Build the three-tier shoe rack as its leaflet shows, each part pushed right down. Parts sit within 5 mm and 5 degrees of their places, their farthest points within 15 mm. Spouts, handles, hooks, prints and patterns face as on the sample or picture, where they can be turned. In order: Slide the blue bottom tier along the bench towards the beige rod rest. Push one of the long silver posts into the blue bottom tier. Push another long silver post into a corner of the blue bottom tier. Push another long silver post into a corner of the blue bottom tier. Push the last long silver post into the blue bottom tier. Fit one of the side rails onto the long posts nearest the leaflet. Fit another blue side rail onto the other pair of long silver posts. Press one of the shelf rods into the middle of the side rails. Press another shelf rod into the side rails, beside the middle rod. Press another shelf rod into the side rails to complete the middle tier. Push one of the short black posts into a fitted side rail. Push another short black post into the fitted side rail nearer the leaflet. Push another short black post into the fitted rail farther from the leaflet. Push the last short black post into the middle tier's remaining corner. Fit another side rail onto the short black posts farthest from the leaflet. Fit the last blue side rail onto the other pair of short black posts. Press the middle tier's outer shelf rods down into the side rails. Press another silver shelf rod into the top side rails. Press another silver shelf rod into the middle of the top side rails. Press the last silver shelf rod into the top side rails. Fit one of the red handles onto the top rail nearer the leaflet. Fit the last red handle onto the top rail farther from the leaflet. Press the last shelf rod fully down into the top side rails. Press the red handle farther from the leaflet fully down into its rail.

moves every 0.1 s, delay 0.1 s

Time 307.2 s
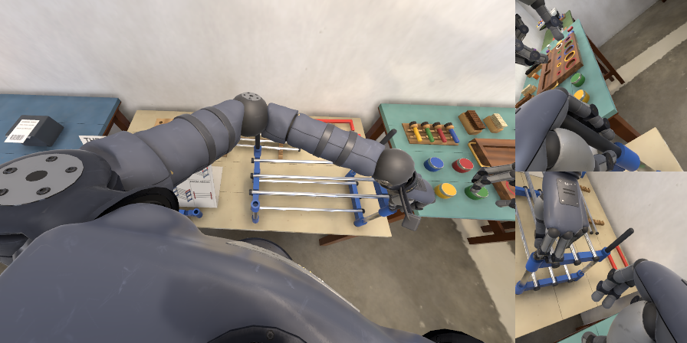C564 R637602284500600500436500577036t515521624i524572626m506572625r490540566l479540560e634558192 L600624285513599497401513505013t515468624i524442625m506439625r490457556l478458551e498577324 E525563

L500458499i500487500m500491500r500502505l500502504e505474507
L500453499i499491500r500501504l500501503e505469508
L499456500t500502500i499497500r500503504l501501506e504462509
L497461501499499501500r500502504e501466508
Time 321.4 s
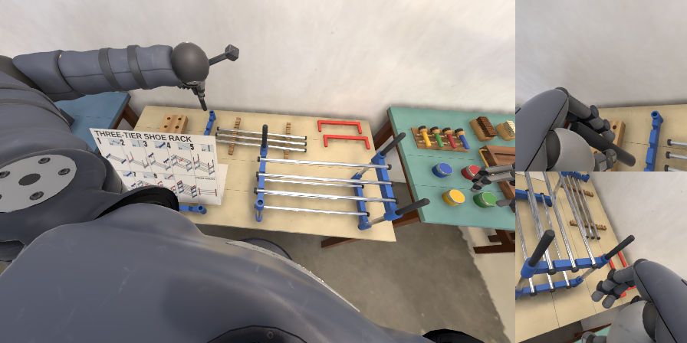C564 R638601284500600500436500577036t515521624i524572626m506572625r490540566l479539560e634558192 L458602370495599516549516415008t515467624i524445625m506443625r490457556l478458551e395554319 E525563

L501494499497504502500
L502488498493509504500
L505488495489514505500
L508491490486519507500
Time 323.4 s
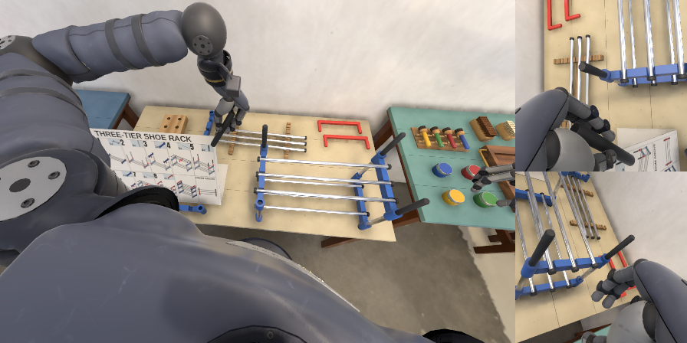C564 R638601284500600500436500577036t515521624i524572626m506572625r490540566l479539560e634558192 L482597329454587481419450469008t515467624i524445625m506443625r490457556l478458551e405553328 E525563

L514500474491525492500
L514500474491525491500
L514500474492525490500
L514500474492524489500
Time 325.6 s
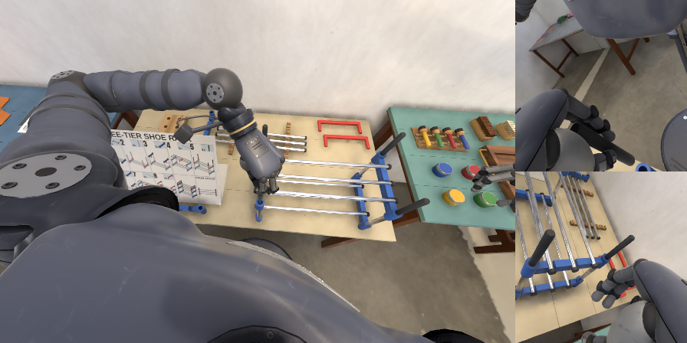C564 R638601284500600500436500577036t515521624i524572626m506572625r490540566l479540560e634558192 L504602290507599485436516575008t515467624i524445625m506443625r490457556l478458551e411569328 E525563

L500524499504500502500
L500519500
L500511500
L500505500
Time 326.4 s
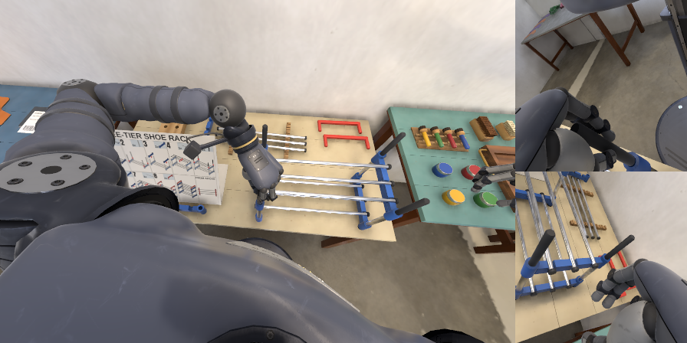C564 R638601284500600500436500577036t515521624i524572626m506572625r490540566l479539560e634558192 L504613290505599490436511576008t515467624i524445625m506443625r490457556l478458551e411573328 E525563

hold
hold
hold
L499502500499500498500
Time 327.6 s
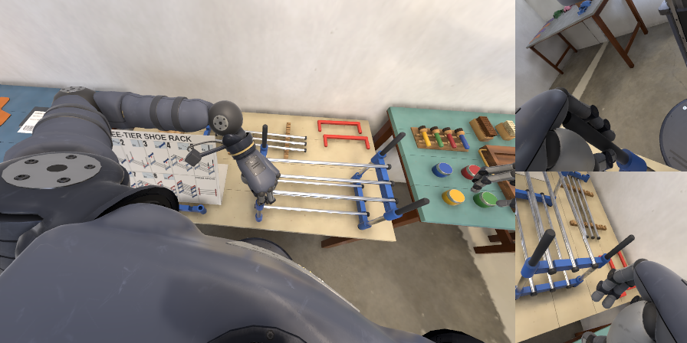C564 R638601284500600500436500577036t515521624i524572626m506572625r490540566l479540560e634558193 L504620290509599488436515576007t515466624i524445625m506443625r490457556l478458551e409575325 E525563

L499517501e500502499
L499519502500500501500t502489497i498506498m500505498
L499521502
L499522502501500501500
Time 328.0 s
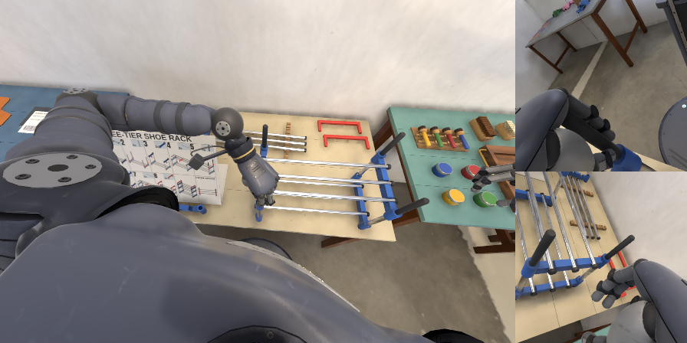C564 R638601284500600500436500577036t515521624i524572626m506572625r490540566l479540560e634558193 L504625290509599488436515576007t515466624i524444626m506443624r490457556l478458551e409576325 E525563

L498521502
L497522503
L497522504500500502500
hold
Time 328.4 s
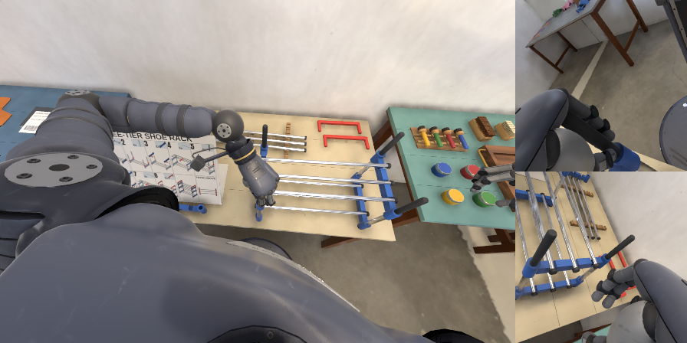C563 R638601284500600500436500577036t515521624i524572626m506572625r490540566l479539560e634558194 L504625291509599489437515576007t515466624i524444626m506443624r490457556l478458551e409577325 E525563

hold
L498514502t501492498i499504499m500503499
L498507501499500501500t500497499i500502499m500501499
L499504501t500501500i500499500m500499500
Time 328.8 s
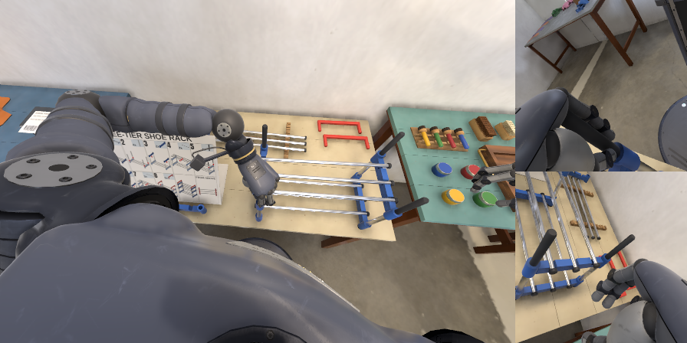C564 R638601284500600500436500577036t515521624i524572626m506572625r490540566l479539560e634558193 L504625290509599488437515576008t515466624i524444626m506443625r490457556l478458551e409576325 E525563

L499499500t500502500i500498500m500498500
L499486499t500503500i499497500m500497500
L500471499t500504500i499496500m500496500
L500459500t500510500i500488499m500490500r500500503l500501504
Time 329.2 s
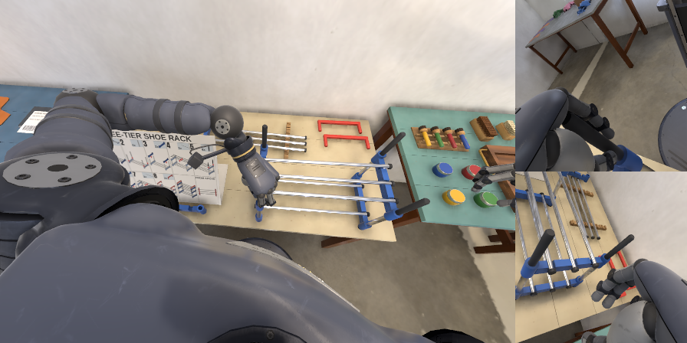C564 R638601284500600500436500577036t515521624i524572626m506572625r490540566l479540560e634558192 L504620290508599488436515576014t515469624i524441626m506440625r490457556l478458551e409576325 E525563

L500455500t500507500r500501504l500501503
L500458500r500502507l501502505
L499463502499499501500i500498500r500501504l500500503
L497467506498493506500t500501500r500499503l500500503e501482506
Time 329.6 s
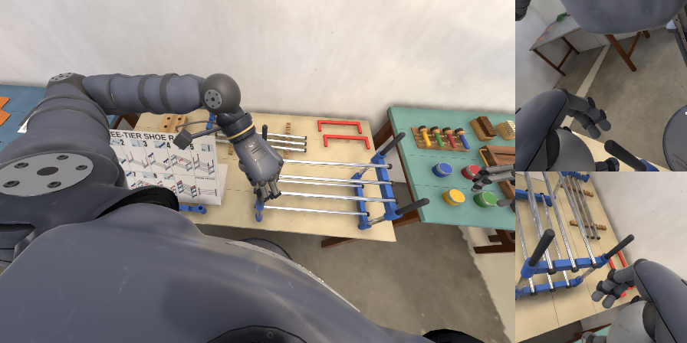C564 R638601284500600500436500577036t515521624i524572626m506572625r490540566l479540560e634558192 L504600290508599488436515575031t515476624i524430625m506430625r490459562l478460556e410568328 E525563

L495471512496486511500r500500502l500500502e499478505
L491477520495481514500r500500502
L487484526495479516500l501500501
L484492531495479516500r500501501l501500501
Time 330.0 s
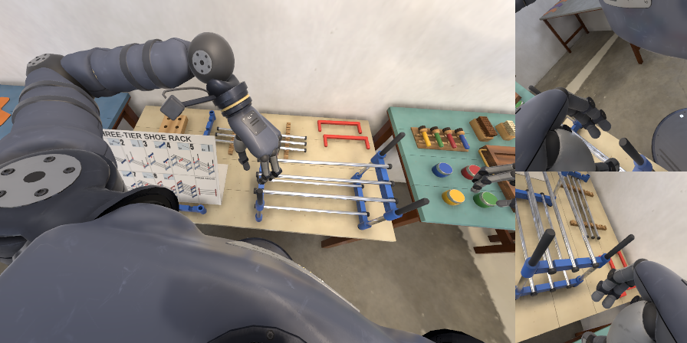C564 R638601284500600500436500577036t515521624i524572626m506572625r490540566l479539560e634558192 L499590298492598481417504555032t515477624i524430625m506430625r490459564l478460558e407559329 E525563

L482498535495478516500r500501501
L480501537496477516500r500501501l500501501
L480501538496478516500
L480501538497478516500
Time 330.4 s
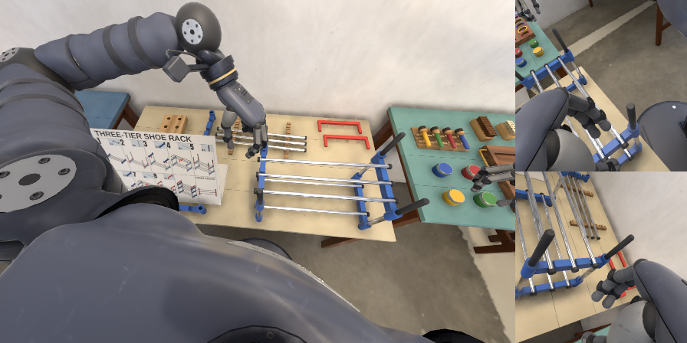C564 R638601284500600500436500577036t515521624i524572626m506572625r490540566l479539560e634558192 L492589311479593471405488529032t515477624i524430625m506430625r490460565l479461559e403556326 E525563

L480501537497477515500
L479501537497477515500
L479501537498477515500
L479501537499477514500
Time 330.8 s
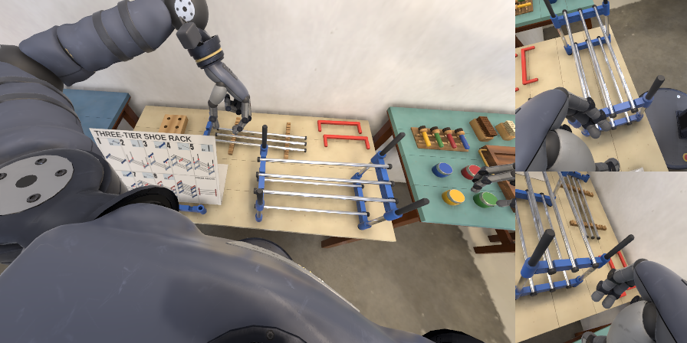C564 R638601284500600500436500577036t515521624i524572626m506572625r490540566l479540560e634558192 L481589329471585456407464492032t515477624i524430625m506430625r490460566l478461559e400554324 E525563

L479501537499476514500
L479501537499476514500
L479502537499476513500e503494503
L479504536500476513500
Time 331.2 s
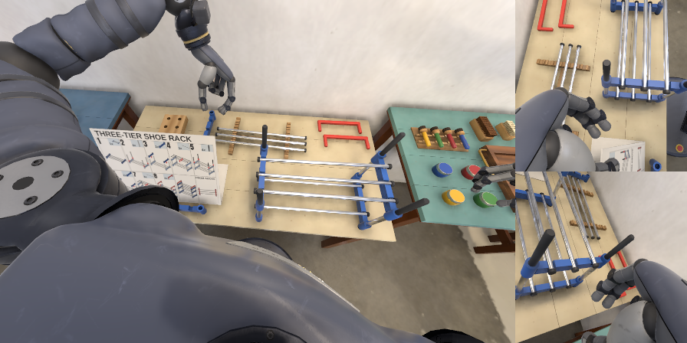C564 R638601284500600500436500577036t515521624i524572626m506572625r490540566l479540560e634558192 L474589343472578445422448465032t515477624i524430625m506430625r490460566l478461559e400552324 E525563

L480506534501476513500
L481509532502476513500
L482512530502476513500
L483516528503476512500
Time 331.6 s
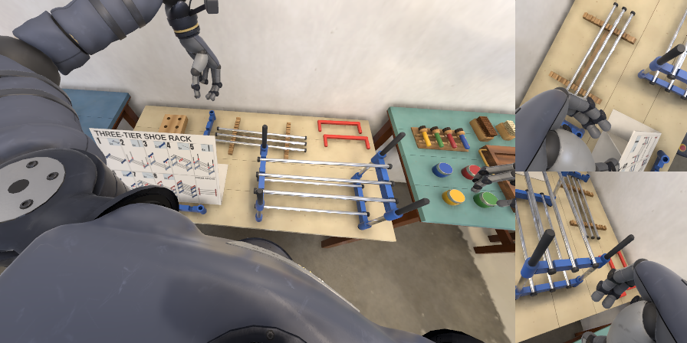C564 R638601284500600500436500577036t515521624i524572626m506572625r490540566l479540560e634558192 L464593359481574435456435438032t515477624i524430625m506430625r490460566l478461559e401551325 E525563

L484520526503476512500
L485523523504475512500
L486525521505475511500
L487528519505476511500
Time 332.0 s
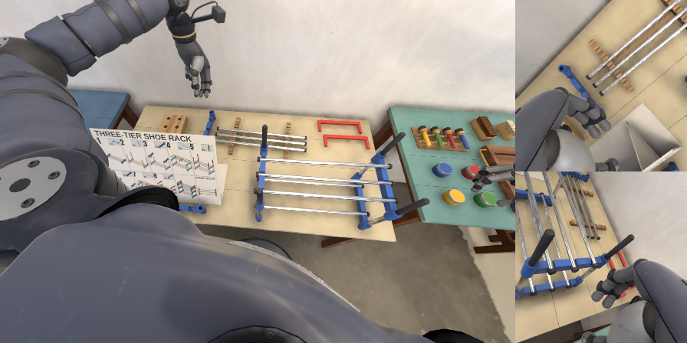C564 R638601284500600500436500577036t515521624i524572626m506572625r490540566l479539560e634558192 L459601369491575434489434426032t515477624i524430625m506430625r490460566l478461559e403552326 E525563

L488531518506476511500
L489535516507476511500e505506503
L490537515507475511500e505504503
L490537514508475510500e507509504
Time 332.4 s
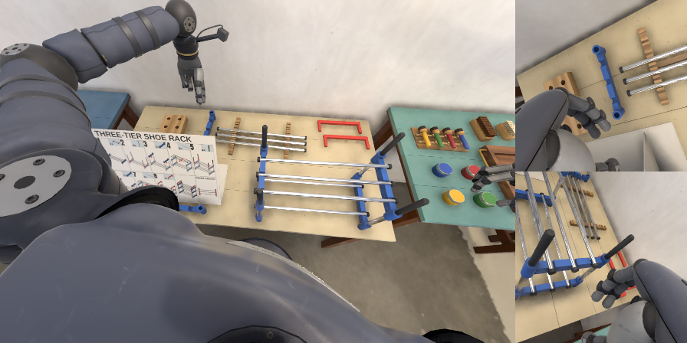C564 R638601284500600500436500577036t515521624i524572626m506572625r490540566l479539560e634558192 L454618378504581441533443424032t515477624i524430625m506430625r490460566l478461559e405556328 E525563

L490536514509476510500e508512504
L490536514510476510500
L490537514511476510500
L491537514511476510500
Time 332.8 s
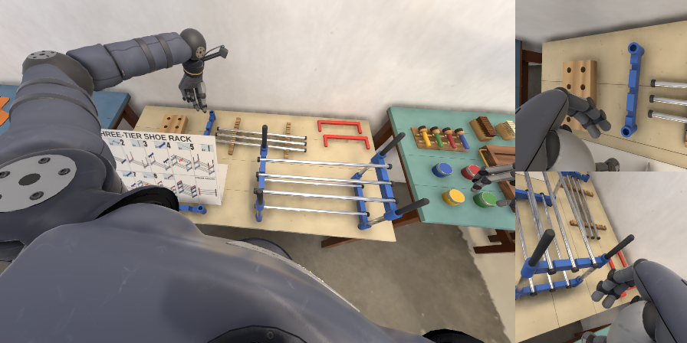C564 R638601284500600500436500577036t515521624i524572626m506572625r490540566l479539560e634558192 L450632384510588454562458434032t515477624i524430625m506430625r490460566l478461559e408560329 E525563

L491537513512477510500
L491536513513477509500
L491536513514477509500
L492537513514478509500
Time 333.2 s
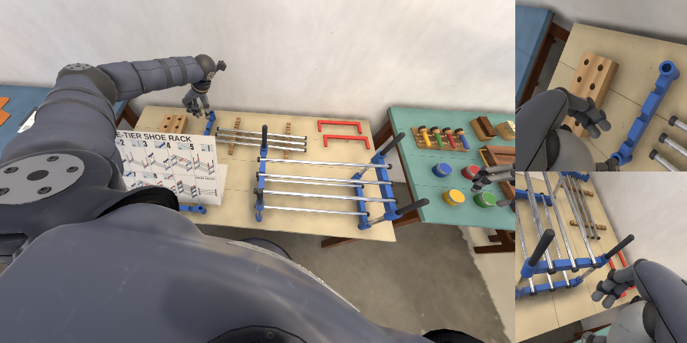C564 R638601284500600500436500577036t515521624i524572626m506572625r490540566l479540560e634558192 L445650391509597477589482458032t515477624i524430625m506430625r490460566l478461559e417569332 E525563

L492536512514479509500e527519506
L494530510514481508500
L496525508512484507500
L497524505507491504500
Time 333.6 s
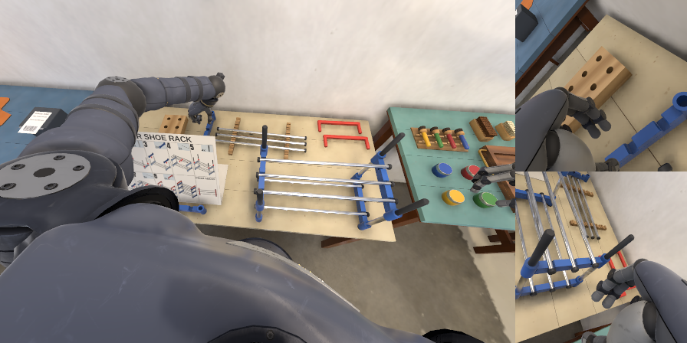C564 R638602284500600500436500577036t515521624i524572626m506572625r490540566l479540560e634558192 L443663396502600496598497481032t515477624i524430625m506430625r490460566l478461559e426576334 E525563

L498524503
L498515501
L500505500
hold
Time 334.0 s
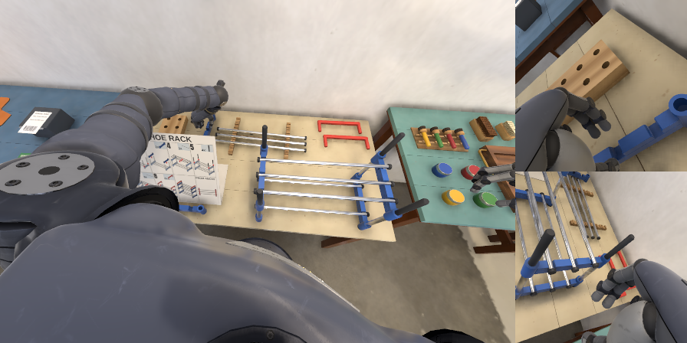C564 R638602284500600500436500577036t515521624i524572626m506572625r490540566l479539560e634558192 L442671398500600500599500486032t515477624i524430625m506430625r490460566l478461559e433582333 E525563

hold
L500509500t500499500
L500518500t501494499i499502500m500502500r500500499l501500499
L501521500t500499500i500499500m501500500r500500501l501500500
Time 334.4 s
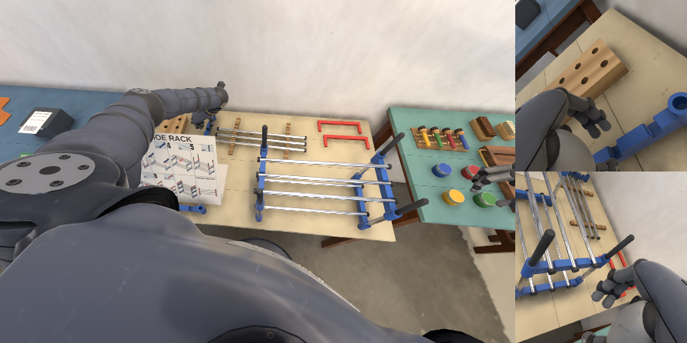C564 R638602284500600500436500577036t515521624i524572626m506572625r490540566l479540560e634558192 L442674398500600500599500485031t515476624i524430625m506430625r490460566l478461559e434583333 E525563

L501517501t500496500i500502500m500502500r500500499
L500514500t500500501r500500501l500500501
L500511499t500498500i500501500m500501500
L500506499t500501500i500501500
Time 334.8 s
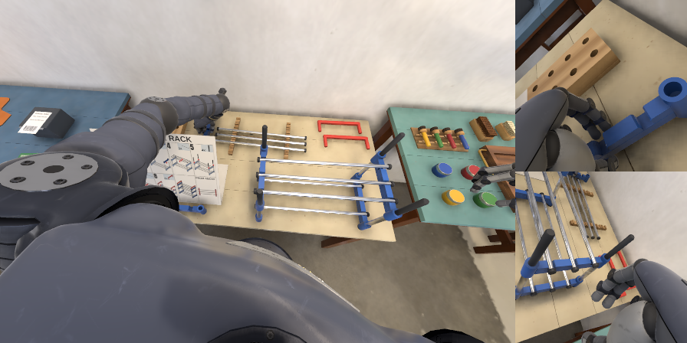C564 R638602284500600500436500577036t515521624i524572626m506572625r490540566l479539560e634558192 L442681398500600500599500485026t515473624i524432625m506432625r490460566l479461559e441588332 E525563

L500502500
hold
hold
Lt500497500i500503500m500503500
Lt500496500i500504500m500504500
